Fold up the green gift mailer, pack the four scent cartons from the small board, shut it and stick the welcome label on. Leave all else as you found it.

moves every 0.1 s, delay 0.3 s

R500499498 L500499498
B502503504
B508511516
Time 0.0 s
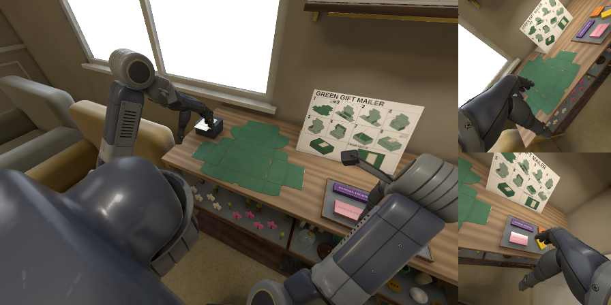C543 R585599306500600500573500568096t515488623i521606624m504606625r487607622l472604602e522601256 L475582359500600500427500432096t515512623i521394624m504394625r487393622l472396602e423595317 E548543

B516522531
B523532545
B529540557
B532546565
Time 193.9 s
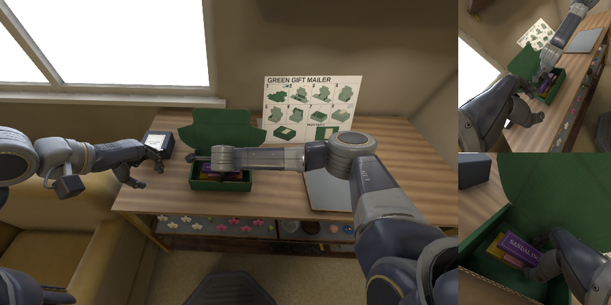C550 R494647352501600500503500600052t515513624i524579625m506580625r490542558l478541553e569580314 L451594309519598503441514420036t516479625i524428626m506428625r490460566l479461559e378586238 E497550

Rr500500503
R501489498r500500502
R500470496l500500501
R505460492499497501500r500499501e512480502
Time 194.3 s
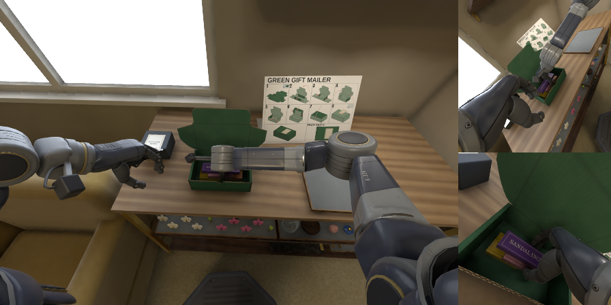C550 R494647352501600500503500600057t515511624i524582625m506583625r490541562l479540557e569580314 L451594309519598503441513420036t516479625i524428626m506428625r490460566l479461559e378586238 E497550

R514462486498492502500r500499501e526479497
R526470481496485504500e546485486
R537477476495477507500e564490471
R544483472496473509500e573492456
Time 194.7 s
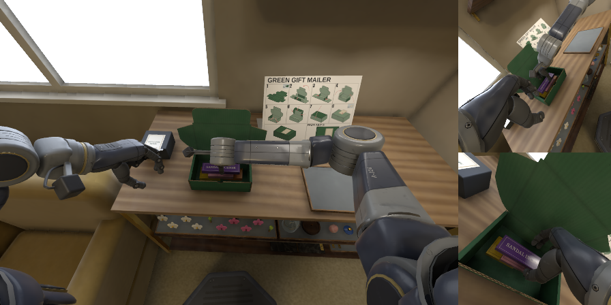C550 R494637351500600500502500600057t515511624i524582625m506583625r490541565l479539560e572575314 L451594309519598503441514420036t516479625i524428626m506428625r490460566l479461559e378586238 E497550

R546486469498473509500
R545488466500476509500
R543489465503479508500
R541490465505482507500e542490428
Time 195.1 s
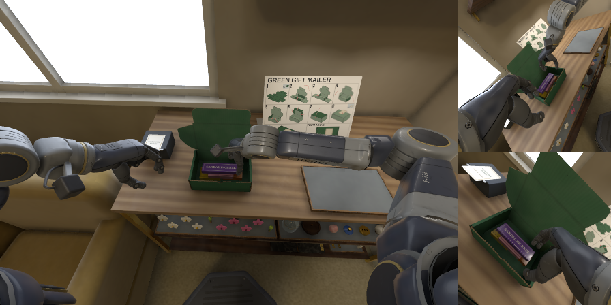C550 R508626341492599493471504596057t515511624i524582625m506583625r490540566l479539560e597569303 L451594309519598502441514420036t516479625i524428626m506428625r490460566l479461559e378586238 E497550

R539490465506486505500
R537490467506489503500
R534490469506491501500
R524493477505494501500
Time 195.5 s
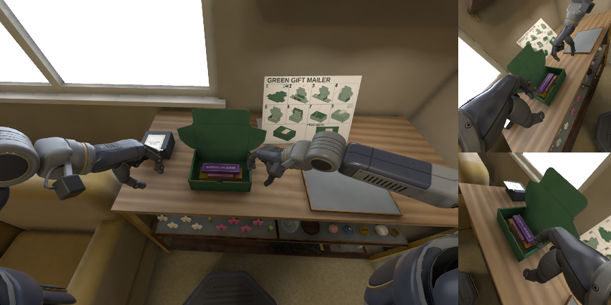C550 R526621327483598494442495581057t515511624i524582625m506583625r490540566l479539560e621567274 L451594309519598503441514420036t516479625i524428626m506428625r490460566l479461559e377586238 E497550

R511497489
hold
hold
hold
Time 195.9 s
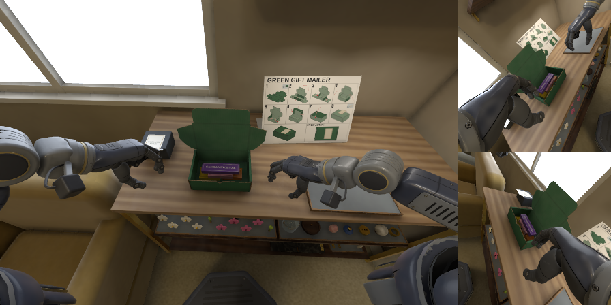C550 R540617315481598501432486572057t515511624i524582625m506583625r490540566l479539560e627564246 L451594309519598503441514420036t516479625i524428626m506428625r490460566l479461559e377586239 E497550

hold
R500499498
R500499498
hold
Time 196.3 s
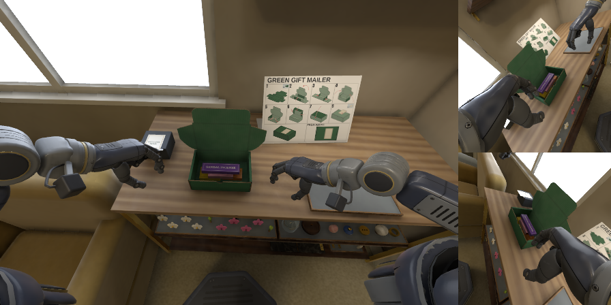C550 R541617314481598500432486572057t515511624i524582625m506583625r490540566l479539560e627564244 L451594309519598502441513420036t516479625i524428626m506428625r490460566l479461559e377586239 E497550

hold
B499501499
B494507489
B485518473
B477528459
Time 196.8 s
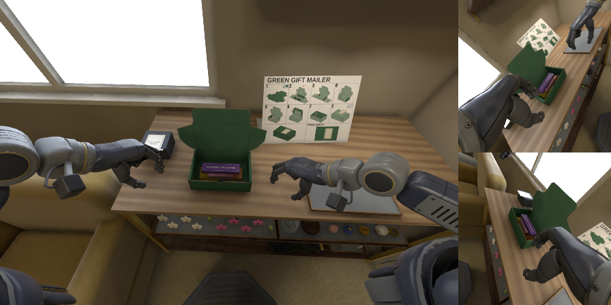C550 R541617314481598500432486572057t515511624i524582625m506583625r490540566l479539560e627564244 L451594309519598503441513420036t516479625i524428626m506428625r490460566l479461559e377586239 E497550

R496497495501500499500 B475530457
B481523467
B491511485
hold
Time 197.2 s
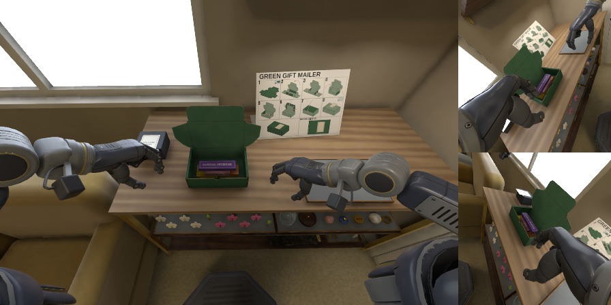C551 R540617313480598500432486572057t515511624i524582625m506583625r490540566l479539560e624564238 L450594308519598502441513420036t516479625i524428626m506428625r490460566l479461559e374586237 E497550

hold
hold
hold
hold
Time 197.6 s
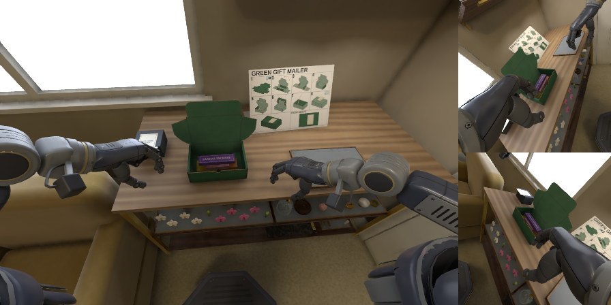C550 R541617315481598501432486572057t515511624i524582625m506583625r490540566l479539560e629564245 L451594310519598503441514420036t516479625i524428626m506428625r490460566l479461559e379586241 E497550

R498499497
hold
hold
hold
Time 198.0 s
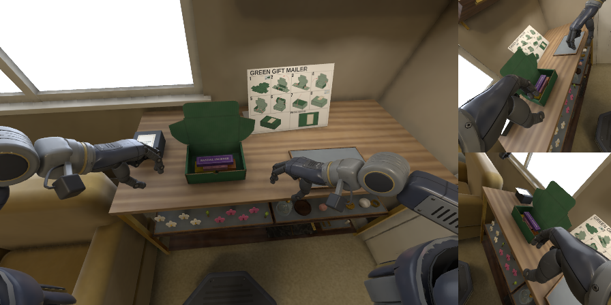C550 R541617314481598501432486572057t515511624i524582625m506583625r490540566l479539560e627564244 L451594309519598503441513420036t516479625i524428626m506428625r490460566l479461559e377586239 E497550

R500500498 L500500498
R500504498e500505500 L499504498e500505500
R500513499e500513501 L500513499e500513501
R500520500e500520501 L500520499e500520500
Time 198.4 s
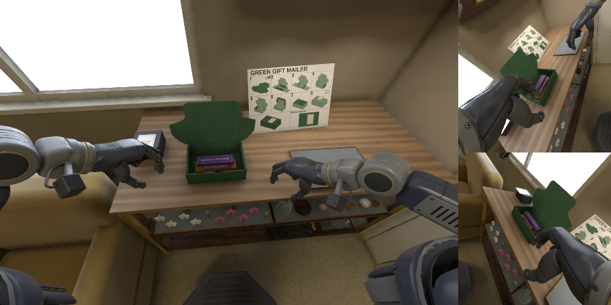C550 R541617314481598501432486572057t515511624i524582625m506583625r490540566l479539560e627564244 L451594309519598502441513420036t516479625i524428626m506428625r490460566l479461559e377586239 E497550

R500522500e500523501 L500523499e500523500
R500521499e500522500 L500521499e500522501
R500515498e500517500 L500514499e499516502
L500506499
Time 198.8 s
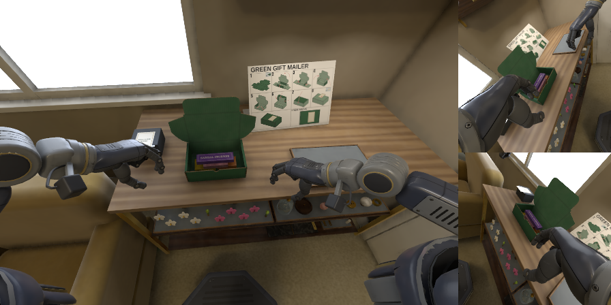C550 R541618314481598501432486572057t515511624i524582625m506583625r490540566l479539560e627564244 L451595309519598502441513420036t516479625i524428626m506428625r490460566l479461559e377586239 E497550

hold
hold
hold
hold
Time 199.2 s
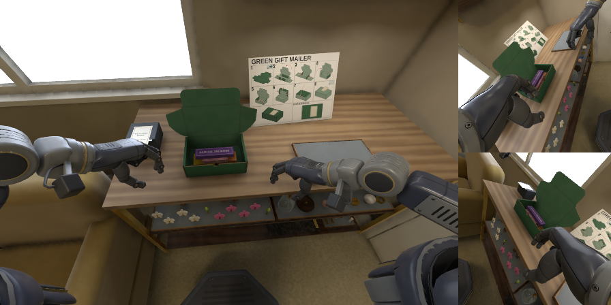C550 R541617314481598501432486572057t515511624i524582625m506583625r490540566l479539560e627564244 L451594309519598503441513420036t516479625i524428626m506428625r490460566l479461559e377586239 E497550

Re499507500
Re498521496
Re495530496
Re494532496
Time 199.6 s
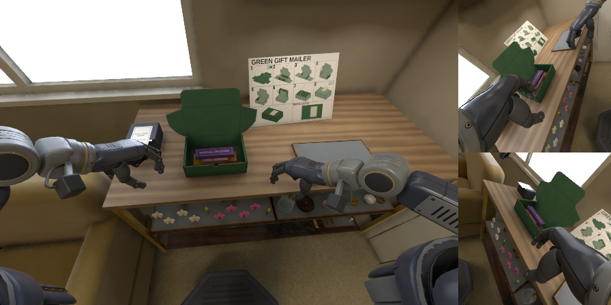C550 R541617314481598501432486572057t515511624i524582625m506583625r490540566l479539560e627564244 L451594309519598503441513420036t516479625i524428626m506428625r490460566l479461559e377586239 E497550

Re492532497
Re493525498
hold
hold
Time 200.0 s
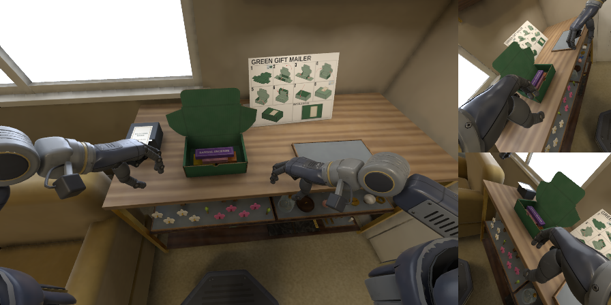C550 R541617314481598501432486572057t515511624i524582625m506583625r490540566l479539560e625575242 L451594309519598503441513420036t516479625i524428626m506428625r490460566l479461559e377586239 E497550

hold
R495489519498504505500t500507500i500493500m500493500 L499495518499495494500
R489479539496508511500t500502500i500499500m500499500 L498491537498491488500
R487476548496509514500t500508500i500497500m500497500r500500499l500500499e496502543 L497491547498490487500e504502524
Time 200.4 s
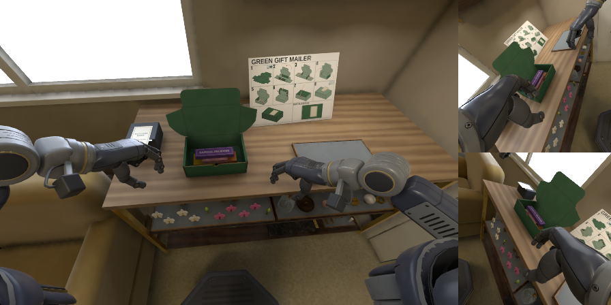C550 R541617314481598501432486572057t515511624i524582625m506583625r490540566l479539560e624581241 L451594309519598503441513420036t516479625i524428626m506428625r490460566l479461559e377586239 E497550

R488476548496509514500t500504500i500495500m500495500r500500501l501500500e494499539 L497491546498489487500e503500523
R488474546496510513500t500504500i500495500m500495500r500500501 L498489543498489486500e505501523
R488474544496510513500t500504500i500495500m500495500 L498489542498489486500e506503523
R488475544497510513500t500505499m500498499r500500499 L498490543498489487500e507502524
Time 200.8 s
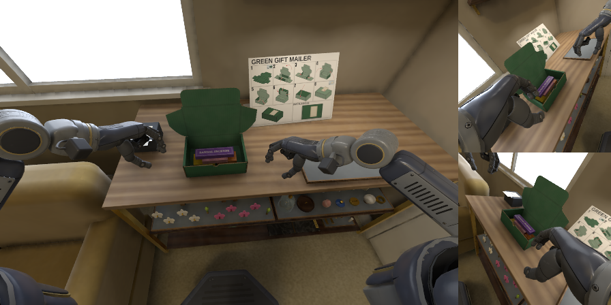C550 R536609330466594498443481580048t515516624i524579625m506579625r490540565l478539559e623582254 L450591325534594503454519413036t516479625i524428626m506428625r490460566l479461559e378587246 E497550

R488476545497510513500t501511498i500495499m500495499r500500497l500500498 L498490544498488487500e508502524
R488476546496510513500t500501500i500498500m500499500r499500500l499500500 L498490544498488486500e509501524
R487475545496510514500t500505499i500496499m500496499r500500499l500500499 L498490544499489486500e509501523
R487475544496510514500t499495501i500502500m500501501r500500502l500500501 L498490543499489487500e510500523
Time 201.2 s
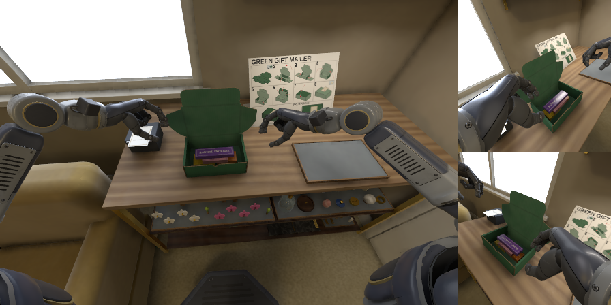C550 R530597350448585498459477588036t515522624i524573625m506573625r490540566l479539560e619581270 L450586344552585506474523406036t516479625i524428626m506428625r490460566l479461559e381587257 E497550

R488475545496510513500r500500501 L498490542498489487500e511499524
R488476545497510513500 L498490543498489486500e512498524
R488478541497509512500 L499491540499489487500
R493486525498506508500 L500494524499493492500
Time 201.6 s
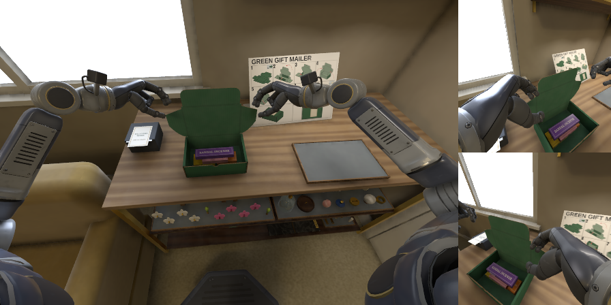C550 R523586371432573501477477595032t515524624i524571625m506571625r490540566l479539559e612579284 L450582364567573513494523403036t516479625i524428626m506428625r490460566l479461559e384587267 E497550

R498494507 L500497507500497498500
hold
R501499497
hold
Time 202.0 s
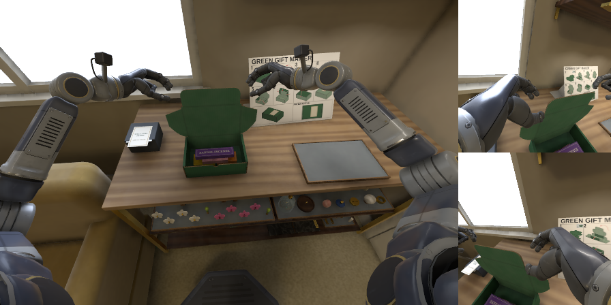C550 R519579385422563505490480597036t515521624i524572625m506572625r490540566l479539560e604576294 L449579378575563520509520402036t516479625i524428626m506427625r490460566l479461559e389586275 E497550

hold
R500501500
R500501500
hold
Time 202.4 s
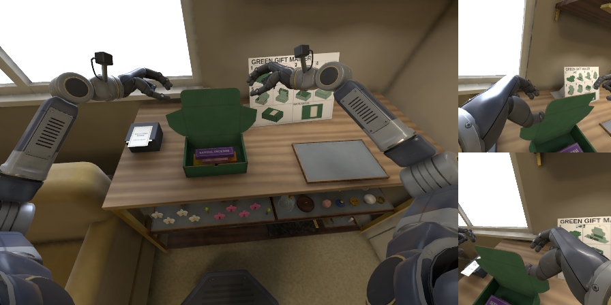C550 R519578385422563506491479597036t515521624i524572625m506572625r490540566l479539560e604576295 L449578378575563521510521403036t516479625i524428626m506427625r490460566l479461559e389586275 E497550

hold
hold
R487503497503499501500 L513503500503500499500
R474507496506499502500 L526507502506501498500
R469508496507499502500e491509505 L532509502507501498500
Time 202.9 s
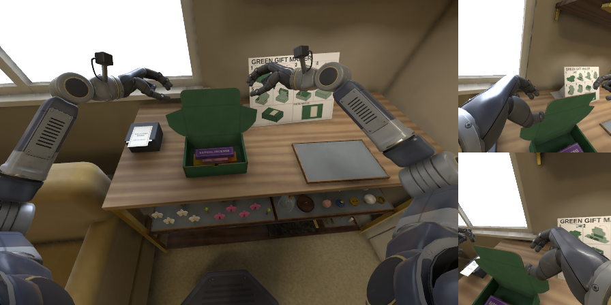C550 R519579385422563506491479597036t515521624i524572625m506572625r490540566l479539560e604577295 L449579378575563521509521403036t516479625i524428626m506427625r490460566l479461559e389586275 E497550

R472507496506499503500e491506506 L530508502507500498500
R483504496504500502500e494504504 L518505500
R494501497 L506501499502500500500
hold
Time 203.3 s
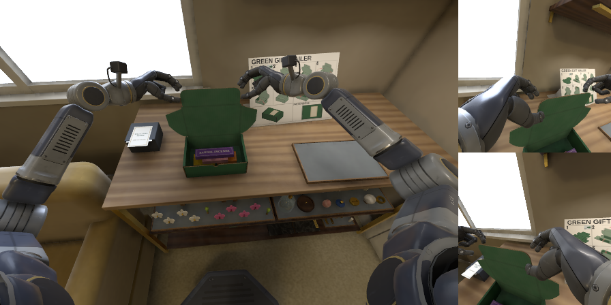C550 R510581384421560509490472596036t515521624i524572625m506572625r490540566l479539560e601580296 L458581379576560524509527404036t516479625i524428626m506427625r490460566l479461559e392591276 E497550

hold
hold
hold
R500499499
